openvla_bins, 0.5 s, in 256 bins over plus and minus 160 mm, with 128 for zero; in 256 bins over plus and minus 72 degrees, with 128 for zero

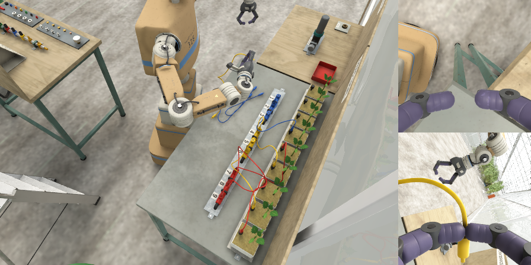R 220 -352 1224, 19 -77 61, 41 -50 -76, 0, tips 0 -8 130, 0 7 131. L 289 -660 1634, 6 53 84, 99 -17 3, 18, tips 0 18 130, 0 -17 131. Base. Camera 2083, 0 -52 -85

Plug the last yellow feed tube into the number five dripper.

126 63 42 135 133 125 0 128 128 128 128 128 128 128 128 128 128 128 128 36 128 128 128 128 128 128 128 128 128
